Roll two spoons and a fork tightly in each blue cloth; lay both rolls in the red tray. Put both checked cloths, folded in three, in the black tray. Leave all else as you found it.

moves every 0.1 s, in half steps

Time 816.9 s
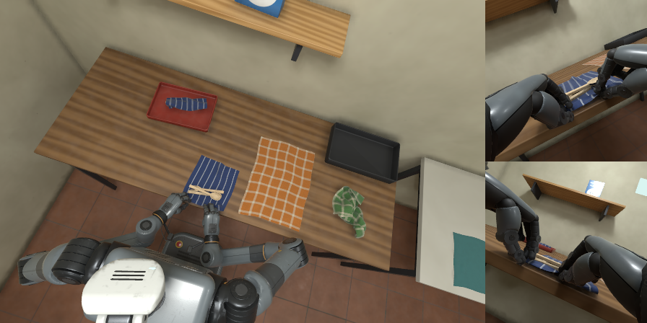C569 R492781292482565574518429568000t515538625i524550625m506550625r486542556e574725245 L470782297544586526467542416004t517464624i524444625m506444625r487460566e359733232

L496502493521500492500t500495500i499505500m500505500
L497502495t500495500i499506500m500505500
L499500498504500500500t500495500i499506499m500505500
Lt500495500m500505500
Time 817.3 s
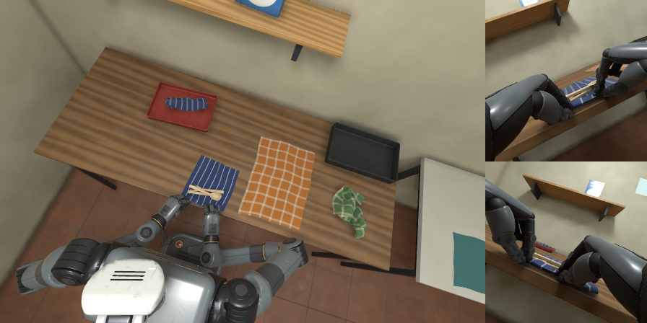C569 R492781292482565574518428567000t515538625i524550625m506550625r486542556e574725245 L469782296547582534469551420000t516460624i524448625m506449625r487460566e360733228

Lt500493500
Lt501493498i500504499m500503499
Lt501497499i500499500m500498499r500500499
Lr500499500
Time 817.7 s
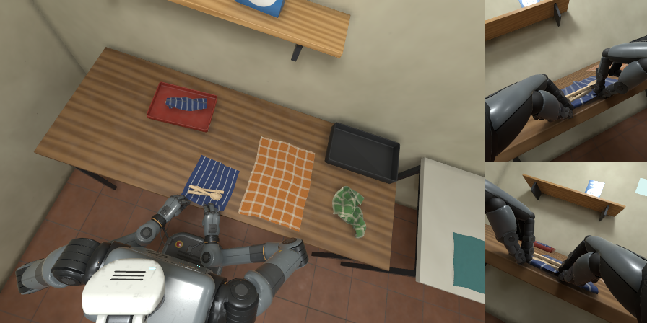C569 R492781292482565574518428567000t515538625i524550625m506550625r486542556e574725245 L469782296546582534469551420000t516460625i524449625m506450625r487460566e360733228

Lr500499500
Li500501499r500500501
Lt500498499i500502499
hold
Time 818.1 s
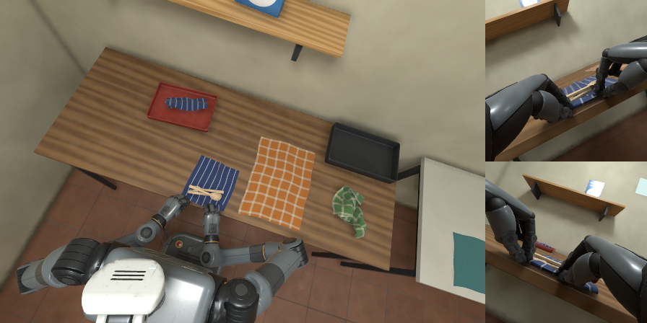C569 R492781292482565574518429567000t515538625i524550625m506550625r486542556e574725245 L469782296546582534469551420000t516459624i524447625m506448625r487460567e360733228

Lt500497499m500501499
Li500503499r500500499
Lt501496499
Lm500501500
Lr500500499
L501498502
L501496502t501497499
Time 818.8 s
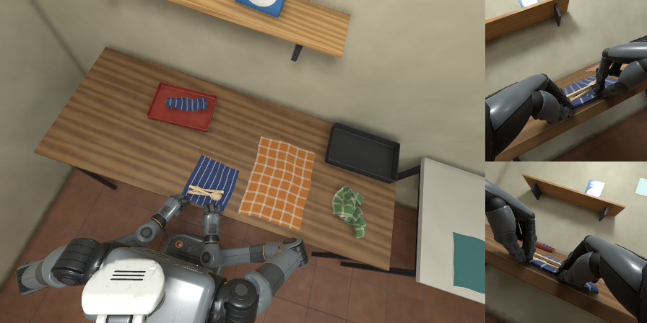C569 R492781292482565574518429567000t515538625i524550625m506550625r486542556e574725245 L469782296546582534468551420000t516459624i524447625m506449625r487460565e360733228

L500492500
L500492500
L501492502
L501492502
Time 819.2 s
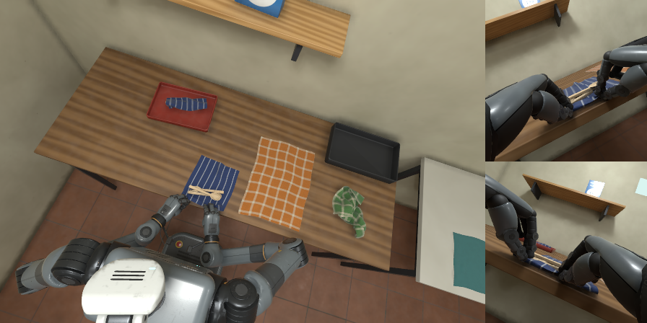C569 R492781292482565574518429567000t515538625i524550625m506550625r486542556e574725245 L469781296546582534468551420000t517459624i524447625m506449625r487460565e360733228

L500492500
L500496500
L500498500
L500498500
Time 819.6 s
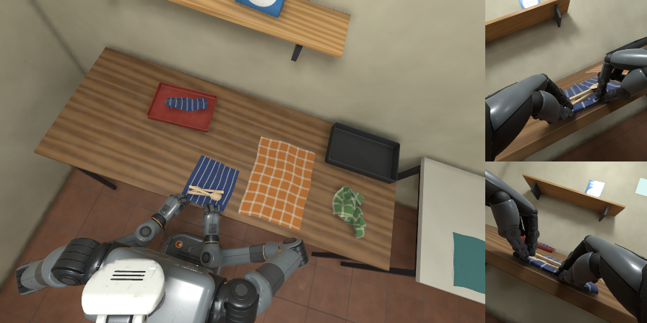C569 R492781292482565574518429567000t515538625i524550625m506550625r486542556e574725245 L469779296546582534469551420000t517459624i524447625m506449625r487460565e360733227

hold
hold
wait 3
L502498503496500500500
L503494508492500503500t500500499i500500499m500498500
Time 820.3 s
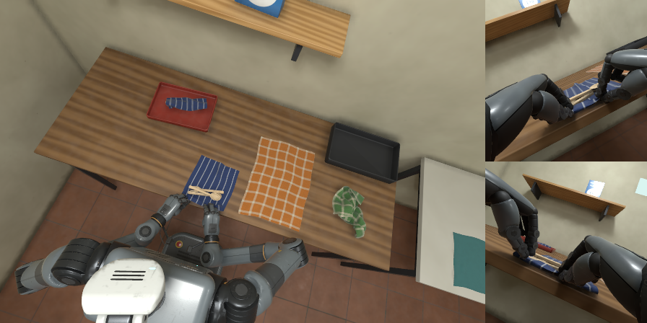C569 R492781292482565574518429567000t515538625i524550625m506550625r486542556e574725245 L469779296546582534468551420000t517459624i524447625m506449625r487460565e360733228

L505490511490498506500t500507500i501493500m500492500r500500501
L506492513488498507500t500512500i501488500m500488500
L508492514485500507500t500513500i501488500m500488500
L506492513484500508500m500492500r500500501
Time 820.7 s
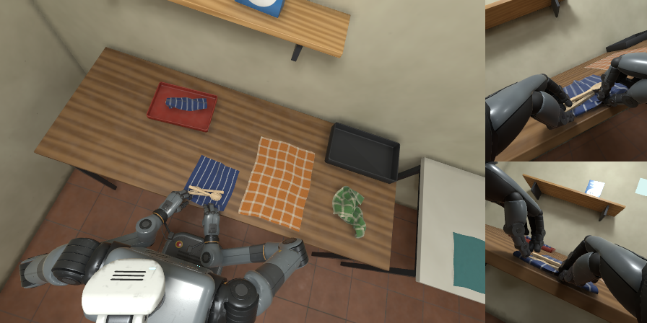C569 R492781292482565574518428567000t515538625i524550625m506550625r486542556e574725245 L470778299543586528467543416010t517466624i525439625m506440625r487460566e360735233

L506490513484500508500
L507492512485500509500
L506494510485500509500
L505498508484500508500
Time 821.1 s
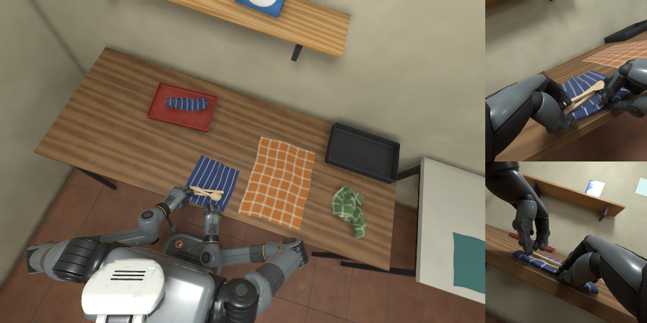C569 R492781292482565574518429567000t515538625i524550625m506550625r486542556e574725245 L472776302536592516465529411022t516473623i525434625m506434625r487460567e361736243

L504504507487500506500
L503510505493500504500
L501512502
L500514500498500501500
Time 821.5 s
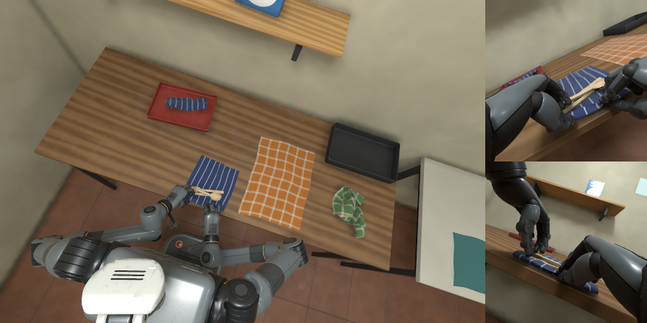C569 R492781292482565574518429568000t515538625i524550625m506550625r486542556e574725245 L472778303534594510464522409022t516473623i525434625m506434625r487460567e362737247

L500516500497500502500
L501514502
L501512502497500499500
L500510500497500499500
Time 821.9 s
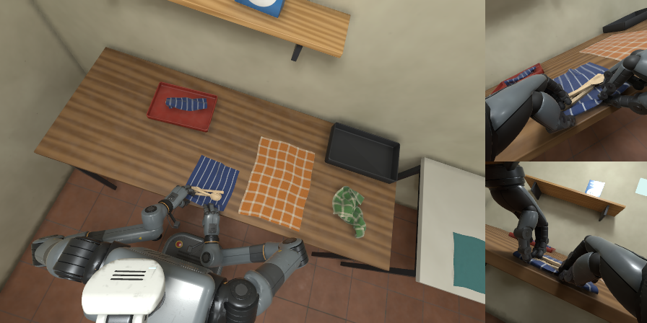C569 R492781292482565574518429568000t515538625i524550625m506550625r486542556e574725245 L472781303533594508464520409022t516473623i525434625m506435624r487460567e362738247

L500510500
L500508500
Lm500498501
hold
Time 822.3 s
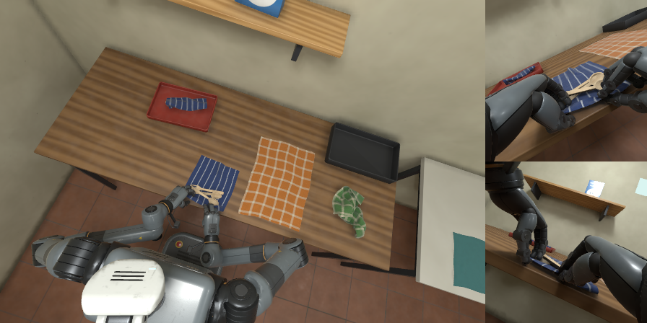C569 R492781292482565574518428567000t515538625i524550625m506550625r486542556e574725245 L472782302533594507464520409022t516473623i525434625m506435624r487460567e363738247

Lm500498501
hold
hold
Lt501500500m500499500
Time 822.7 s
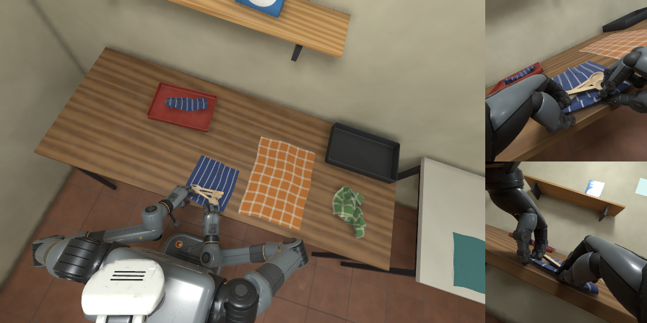C569 R492781292482565574518428567000t515538625i524550625m506550625r486542556e574725245 L472782302533594507464520409022t516473623i525434625m506434625r487460567e363738247

hold
hold
hold
L500502500
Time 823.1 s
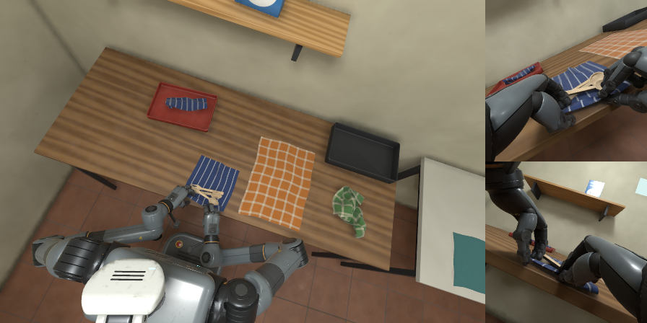C569 R492781292482565574518428567000t515538625i524550625m506550625r486542556e574725245 L472782302533594507464520409022t517472623i525434625m506433625r487460567e363738247

hold
Lt500497500i500503500m500503500
L500502500506498499500t500496500i500504500m500505500
L499500498511498495500i500505500m500505500
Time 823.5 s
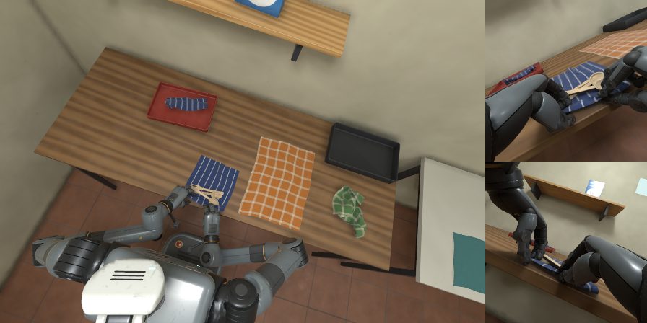C569 R492781292482565574518428567000t515538625i524550625m506550625r486542556e574725245 L472782302533594508464520409020t517471623i525435625m506435625r487460567e363738246

L499500498513500494500t499497500i500505500m500506500
L497500499516500495500t499497500i500505500m500505500
L497500499516500495500t500497500i500505500m500506500
L498500497515500493500t500497500i500505500m500506500
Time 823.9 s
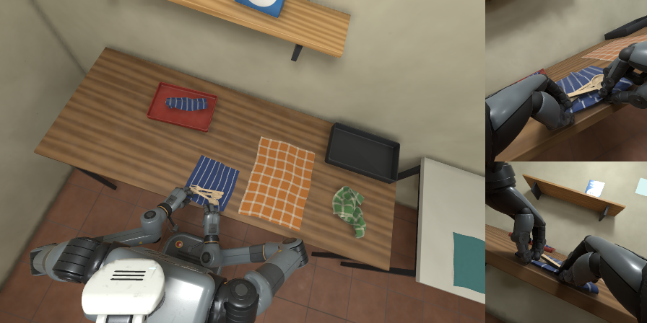C569 R492781292482565574518429567000t515538625i524550625m506550625r486542556e574725245 L472782302537591519465532412008t517467623i524442625m506442625r487460567e363738239

L499500498515500493500t500496500i500505500m500506500
L499500498513500494500i500505500m500506500
L499500498508500497500t500496501i499506500m500506500
Lt500496500i499506499m500505499
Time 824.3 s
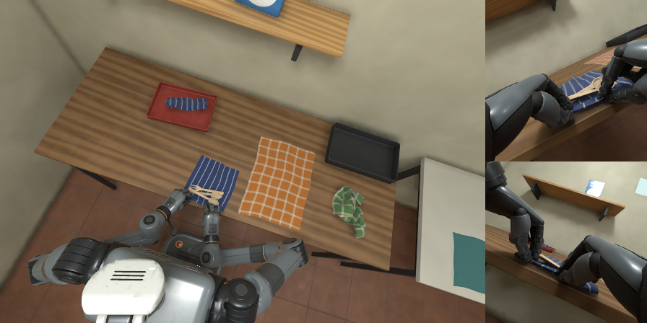C569 R492781292482565574518429567000t515538625i524550625m506550625r486542556e574725245 L472782302540588526467540415000t517463623i524447625m506449625r487460567e364738233

Lt500495500
Lt500493499
hold
Lt500492499
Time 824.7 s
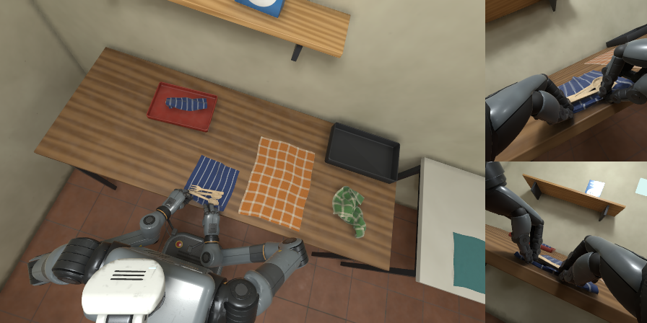C569 R492781292482565574518429567000t515538625i524550625m506550625r486542556e574725245 L472782302540588526467541415000t516460624i524449625m506452625r487460567e364738233

Lt501494498m500502499
Lt501490497i500506498m500505498r500500498
Lt502487495i499508497m500507497r500500497
hold
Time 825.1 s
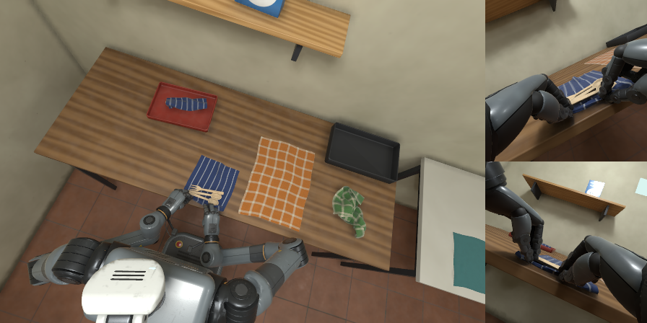C569 R492781292482565574518429567000t515538625i524550625m506550625r486542556e574725245 L472782302540588526467541415000t516459624i524449625m506453624r487460565e364738233

Lr500500497
Lr500500497
hold
Lr500500497
hold
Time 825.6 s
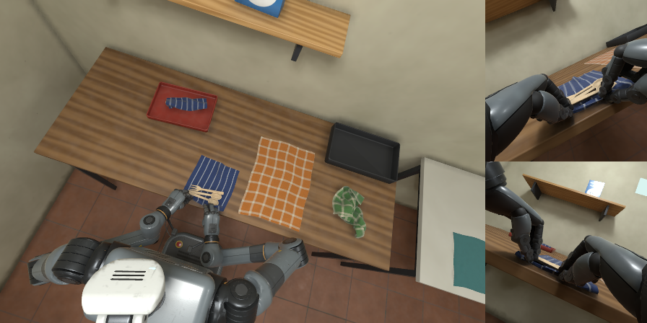C569 R492781292482565574518429567000t515538625i524550625m506550625r486542556e574725245 L472782302540588526467541415000t517459624i524449625m506454624r487460561e363738233

Lr500500497
L500496500r500499497
L500494500
L500492500
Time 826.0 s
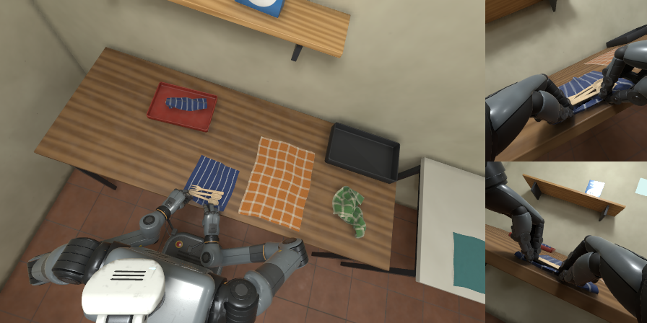C569 R492781292482565574518429567000t515538625i524550625m506550625r486542556e574725245 L472781302540588527467541415000t517458624i524449625m506454624r487459557e363738233

L500492500r500499499
L502492499
L502492499r500499499
L500494500
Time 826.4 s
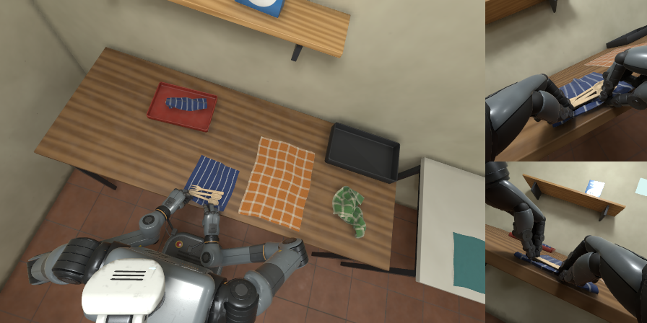C569 R492781292482565574518429567000t515538625i524550625m506550625r486542556e574725245 L472779302540588526467541415000t517458624i524449625m506454624r486458556e363738234

Lr500499500
L500498500t500499500i500500499m500495501r500501503
L500498500r500502506
Lm500496500r500502507
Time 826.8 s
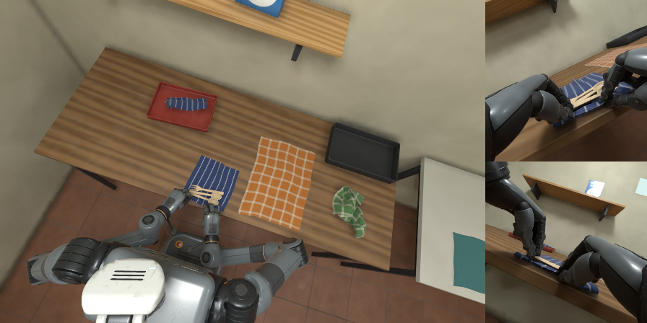C569 R492781292482565574518429567000t515538625i524550625m506550625r486542556e574725245 L472779302540588526467541415000t517459624i524447625m506450625r487459560e363738234

Lt500497499r500501506
hold
Lt500497499i500503499m500501500
Lt500497499m500501500
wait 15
Lt500498499
hold
hold
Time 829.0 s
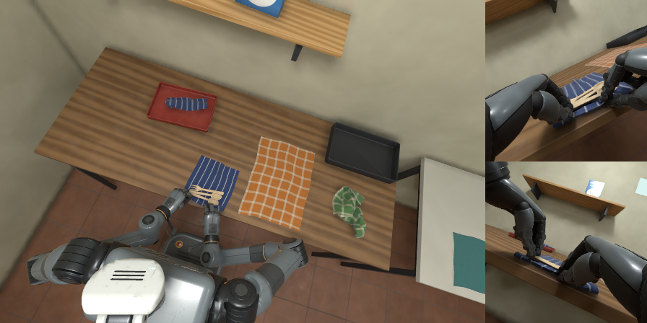C569 R492781292482565574518429567000t515538625i524550625m506550625r486542556e574725245 L472779302540588526467541415000t517458624i524447625m506450624r487460564e363738234

Lt500497499r500500499
hold
Lr500500498
hold
R500498500 L499498498502500499500t500501500i500498500m500496500r500500499
R501496502497500502500 L497498495503500498500t500513500i501488501m500487500r500500502
R499492503494500501500 L496496493505498497500t500521500i502480500m500475502r500500504
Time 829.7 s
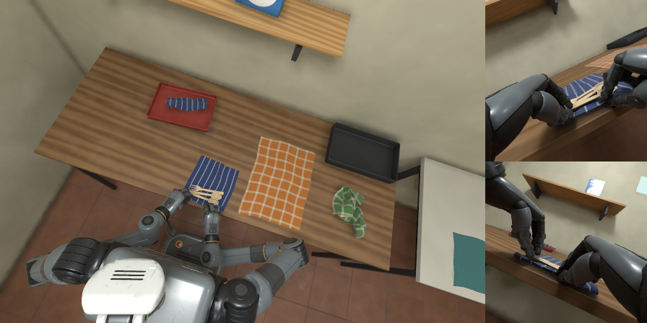C569 R493781292481566573519430569000t515538625i524550625m506550625r486542556e574724245 L472779302541587528467543416006t517464624i525441625m506442624r487460564e363737232

R499490503492500503500 L494496490507498496500t500521500i502484500m500480500
R500488504490500504500 L494494490508498495500i501488499m500487500e498492473
R500488504489500505500 L494494490508500495500
R502488503489500502500 L496494490510498494500
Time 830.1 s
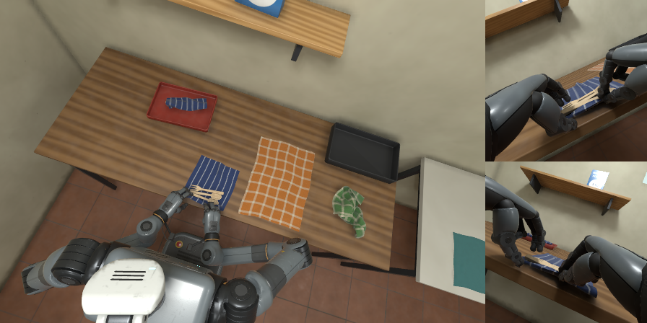C569 R492778293480571568521436574000t515538625i524550625m506550625r486542556e576722245 L470777300544583534470549418039t517481624i526426625m506425625r487460567e362736227

R502490503489500502500 L498496489512498493500
R503490505489500502500 L500498488511500491500
R501490506490500504500 L501500490511502491500
R500490507489500505500 L503502493512504493500
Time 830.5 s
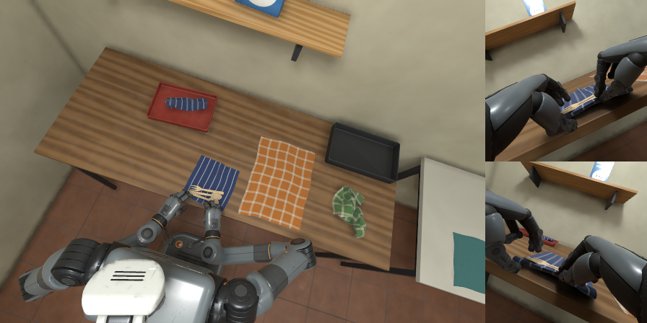C569 R493776294478575562522442578000t515538625i524550625m506550625r486542556e578718244 L471777297549578540473557423040t517482624i526425624m506425625r487460567e363734223

R501490506488500503500 L505504497512504493500e492498514
R501490506489500502500 L507502496512502493500
R501490506490500504500 L507502493511502491500
R501492506490500504500 L506502494511504491500
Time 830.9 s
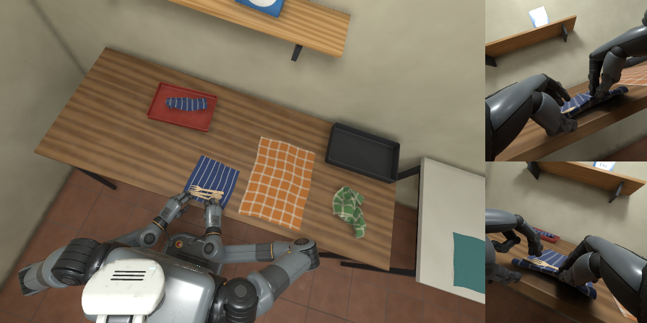C569 R493775295477579556523448582000t515538625i524550625m506550625r486542556e580715244 L472777297553572545475564428040t517482624i526425624m506425625r487460567e361734227

R500492504492500503500 L505502497510504494500
R500494504494500501500 L503502498507502496500
R502496503496500500500 L503502498
L503500498502500499500
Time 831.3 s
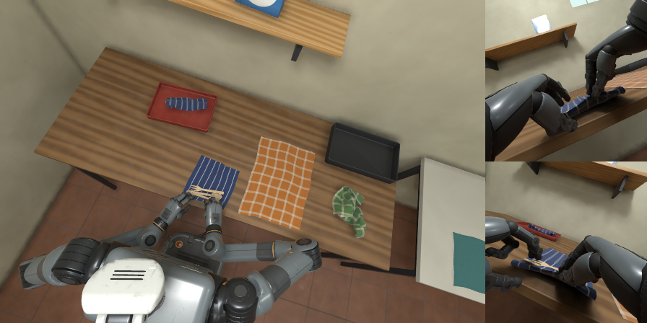C569 R493774296476582552524453585000t515538625i524550625m506550625r486542556e581713244 L473778296556567548476569432040t517482624i526425624m506425625r487460567e360734231

hold
hold
hold
L502500503
L505502508
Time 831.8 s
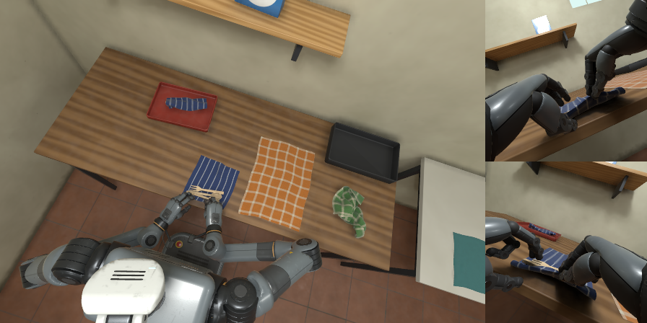C569 R493774296476582552524453585000t515538625i524550625m506550625r486542556e581713244 L474778296557567548476569432040t517482624i526425624m506425625r487460567e361735231

L508502514
L512502516498500501500
L513500518
L512500519497500499500
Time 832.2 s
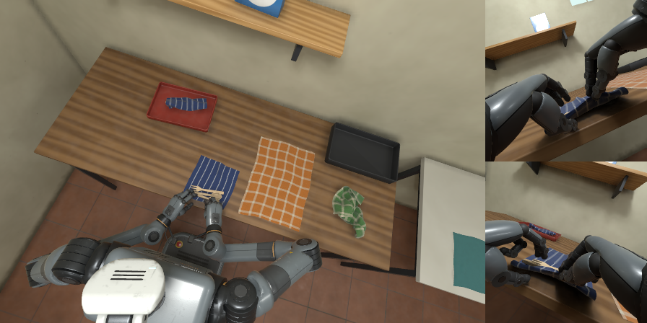C569 R493774296476582552524453585000t515538625i524550625m506550625r486542556e581713244 L476778300556567548476569432040t517482624i526425624m506425625r487460567e363737232

L510500520
L509500518
L508500516
L505500516
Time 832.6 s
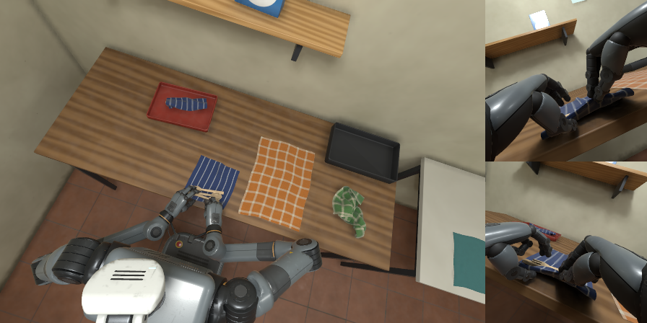C569 R493774296476582552524453585000t515538625i524550625m506550625r486542556e581713244 L478778304557568547476568431040t517482624i526425624m506425625r487460567e365740233

L505500511
L503500508
hold
hold
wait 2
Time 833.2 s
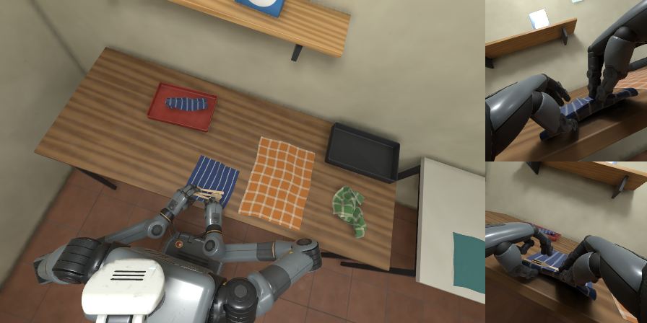C569 R493774296476582552524453585000t515538625i524550625m506550625r486542556e581713244 L478778305556568547476568431040t517482624i526425624m506425625r487460567e366741234

hold
L501500497
hold
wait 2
L499500498t500496500i500503500m500504500
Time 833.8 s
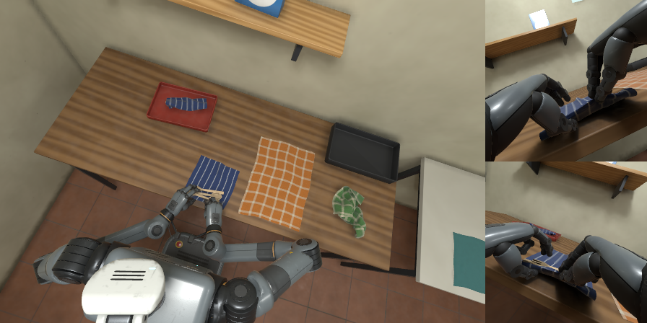C569 R493774296476582552524453585000t515538625i524550625m506550625r486542556e581713244 L479778305556568547476568431040t517481624i526425624m506425625r487460567e366741234

L498500497502500499500t500494500i500505500m500506500
L498502497
L496502498503500501500t500495500i500504500m500506500
L496500498503500501500t500496500i500504500m500506500
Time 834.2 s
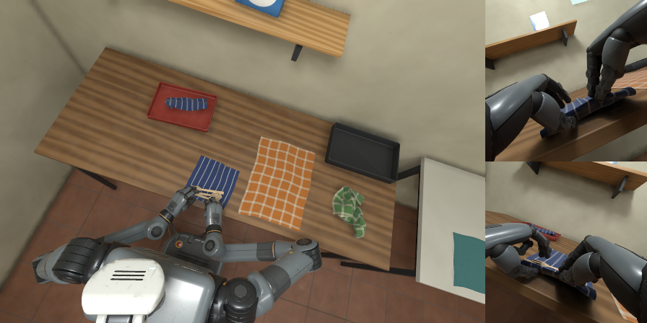C569 R493774296476582552524453585000t515538625i524550625m506550625r486542556e581713244 L478778304557567548476569432029t517476624i526430624m506431625r487460567e366740234

L498500497t500496500i500504500m500506500
L498502497502500499500t500496500i500504500m500506500
L498502497503500498500t500496500i500504500m500506500
L498500497t500496500i500504500m500506500
